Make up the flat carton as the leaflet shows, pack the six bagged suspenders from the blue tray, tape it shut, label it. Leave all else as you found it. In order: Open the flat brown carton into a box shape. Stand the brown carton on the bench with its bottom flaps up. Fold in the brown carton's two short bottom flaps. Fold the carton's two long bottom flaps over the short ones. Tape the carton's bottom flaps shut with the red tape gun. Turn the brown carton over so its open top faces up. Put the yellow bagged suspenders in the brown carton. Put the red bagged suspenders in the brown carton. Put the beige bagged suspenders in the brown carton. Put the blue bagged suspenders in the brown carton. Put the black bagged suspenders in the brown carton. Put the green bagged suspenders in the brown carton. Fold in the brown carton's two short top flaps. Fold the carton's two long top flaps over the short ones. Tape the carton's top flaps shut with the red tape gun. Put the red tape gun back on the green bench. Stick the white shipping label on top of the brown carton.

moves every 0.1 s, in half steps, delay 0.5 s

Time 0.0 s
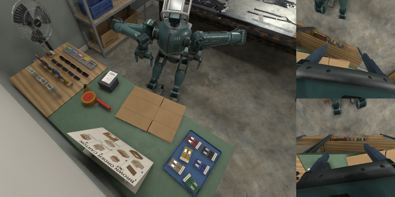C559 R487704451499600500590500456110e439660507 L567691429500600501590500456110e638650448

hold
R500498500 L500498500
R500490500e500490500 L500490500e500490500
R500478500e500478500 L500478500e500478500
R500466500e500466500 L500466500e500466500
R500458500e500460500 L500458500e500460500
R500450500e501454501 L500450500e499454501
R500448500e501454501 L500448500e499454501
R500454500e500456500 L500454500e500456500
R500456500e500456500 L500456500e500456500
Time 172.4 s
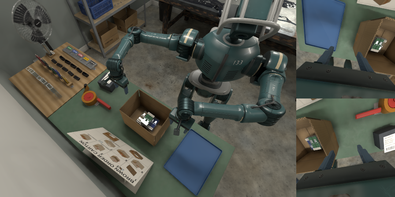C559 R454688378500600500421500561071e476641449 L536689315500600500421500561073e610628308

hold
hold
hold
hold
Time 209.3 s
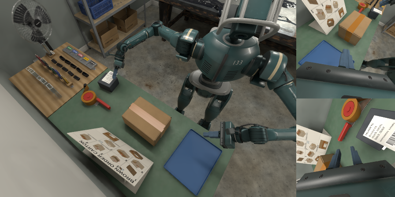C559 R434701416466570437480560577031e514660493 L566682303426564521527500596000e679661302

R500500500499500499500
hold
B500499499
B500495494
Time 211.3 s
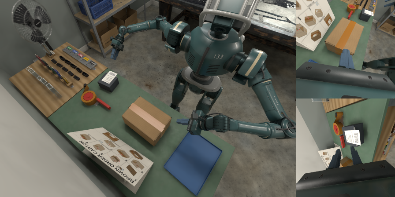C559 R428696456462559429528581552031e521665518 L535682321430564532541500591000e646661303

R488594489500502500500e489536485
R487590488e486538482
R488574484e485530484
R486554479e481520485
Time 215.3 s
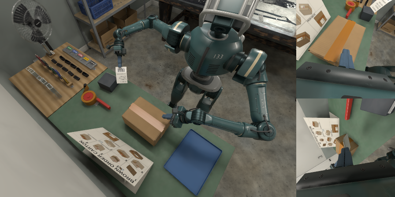C559 R449684421503560420503580560000e505659514 L518697336430564531540499591000e628670304

R561502407488464495500
R561506407487464496500
R561510407486464495500
R561514407484464494500e433458390
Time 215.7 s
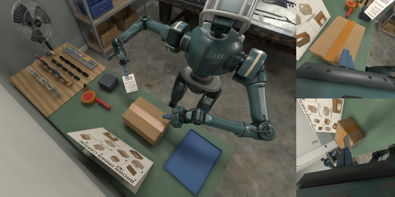C559 R463682400528556422489583555000e492656507 L518697336430564531540499591000e628670304

R561518407484464494500e441476381
R558528410483466492500e454496379
R555534420483468492500e465510381
R532524451487480496500
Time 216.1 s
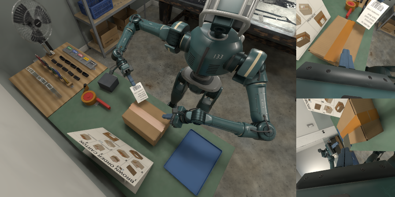C559 R476683381550548428478588543000e476646492 L518697336430564531540499591000e628670304

R512508481
hold
hold
R499524499500502500500 L493502507
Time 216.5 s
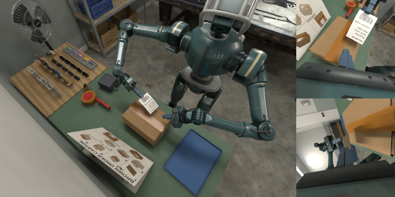C559 R488688362570537439474593527000e464640467 L518697336430564531540499591000e628670304

R500548497500504500500 L485504516
R499556501 L480508522
R493550505 L477510522
R492542506 L478514521500498500500
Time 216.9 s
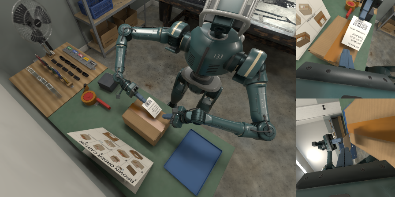C559 R491690357574534442473594521000e461642458 L518697336430564531540499591000e628670304

R492536506 L475520521
R493526505 L474524522
R496518504 L474524522
L481528515
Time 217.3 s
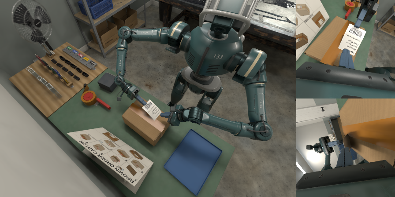C559 R491697357573534440473594521000e461645456 L515698339430564532541499591000e625671304

L489530509
R500500500 L494532503
L497530503
L499518501
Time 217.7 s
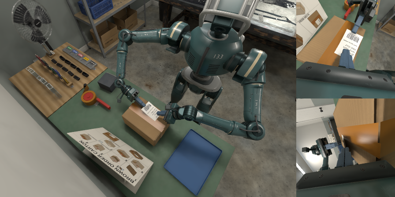C559 R489705358573534440473594521000e461649455 L510702344430564531540499592000e620673306

L500506500
hold
L500506500499500499500
hold
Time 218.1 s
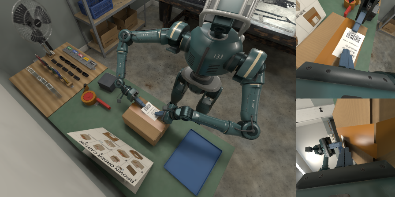C559 R489706359572534440473594521000e461649455 L507709345430564531540499592000e617677308

hold
hold
hold
R501500499
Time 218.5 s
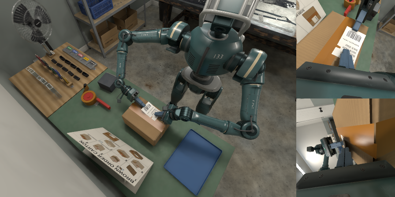C559 R489706359572534440473594522000e461649455 L507710346430564531540499592000e617678308

hold
hold
R501500499500500500513
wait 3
R492500506
R477498519 L501508499
R463496528 L499508501
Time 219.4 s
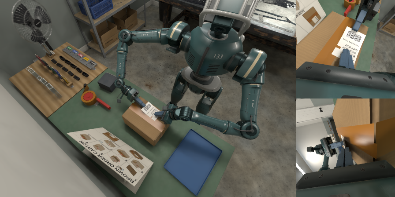C559 R489706359572534440473594522006e461649455 L507710346429564531540500592000e617678308

R460494531e502490521 L493510507
R455484534e502486521 L482510516
R445464542 L471510522
R442454545 L466510528
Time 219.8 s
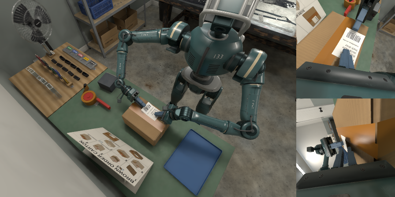C559 R489706358572534440473594522013e461649455 L507710346429564531540500592000e617678308

R454458539 L463510531
R471472522 L463510531
R488488508 L462512530e455500516
L462510530
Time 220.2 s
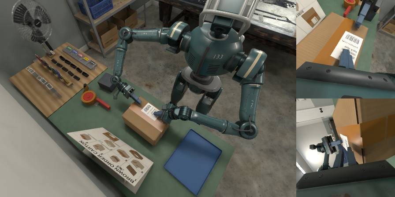C559 R481704365572534440473594522013e462647460 L505710347429564531540500592000e615678309

L463510531
L473510524
L486510512
hold
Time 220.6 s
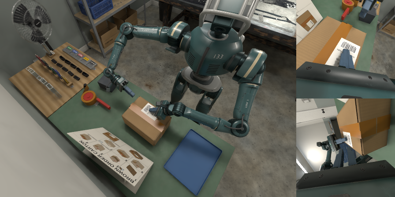C559 R472696373572534440473594522013e463645466 L498710352429564531540500592000e606679312

hold
hold
R490496507500500500513 L504488496
R482492514500500500526 L508468494500500497510
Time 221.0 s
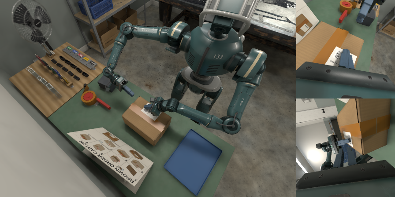C559 R471695373572534440473594522013e463645466 L490710359429564531540500592000e598679316

R477490517 L514450488500500500506
R478492515500500500524 L525456482500500500513
R479492514 L548470463
R481490515500500500519 L570484445500500500514
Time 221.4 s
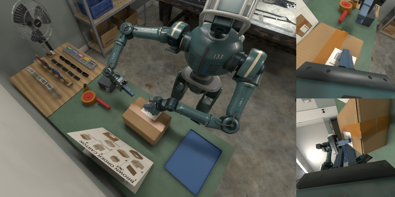C559 R471695373573534440473594522014e463645466 L490710360429564531540500592000e597679316

R481490515 L581490436
R479490516500500500517 L585492437500500500517
R477492517 L584490438
R477490517500500500506 L582492437501500499513e597476483
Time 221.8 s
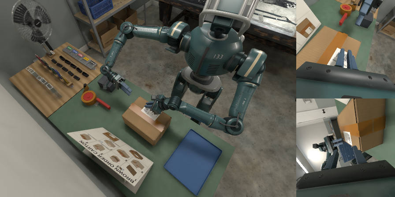C559 R467694377572534440473594522050e464645468 L494701357430564531540500592010e599676313

R475490518 L584492436
R475490518 L585492434500502500513
R485494511 L585492437
R494498503 L584490436500500500513
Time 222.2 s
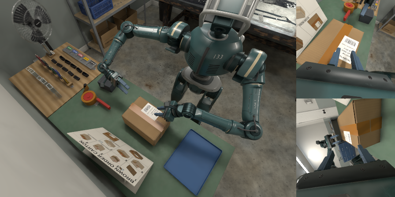C559 R463692380572534440473594522074e464644469 L509699345429564530540500592033e617674306

R500500500 L584492436
L584492436501500499512
L582492437
L584492436500500500504
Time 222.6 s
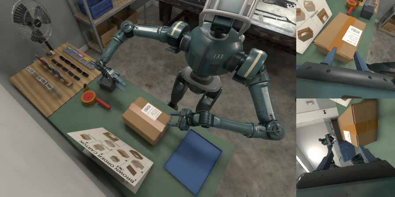C559 R457690384572534440473594522080e464644469 L529697330430564531540500592057e638669304

L584492436
L584492436
L584492436
L578492441
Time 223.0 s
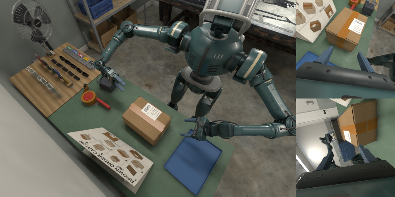C559 R457689384572534440473594522080e464644469 L546695317430564531540499592077e656664307

L549494464
L518498486
hold
hold
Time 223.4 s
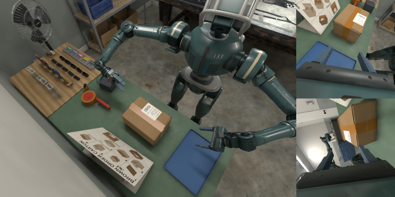C559 R457689384572534440473594522080e464644469 L564693303430565530540500592080e670659313

hold
hold
L500502500
hold
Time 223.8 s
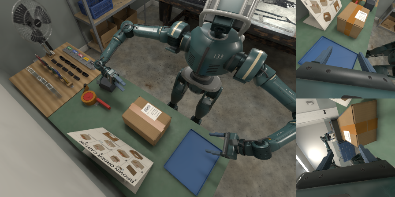C559 R457689384572534440473594522080e464644469 L573692297430565531540500592080e676655316

hold
L500502500
hold
hold
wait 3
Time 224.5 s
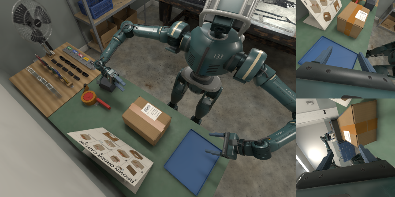C559 R457689384572534440473594522080e464644469 L573692297430565531540500592080e676655316

hold
hold
hold
hold
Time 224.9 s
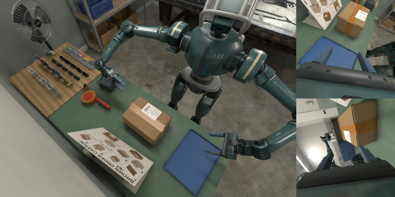C559 R457689384572534440473594522080e464644469 L573692297430565531540500592080e676655316

hold
hold
hold
hold
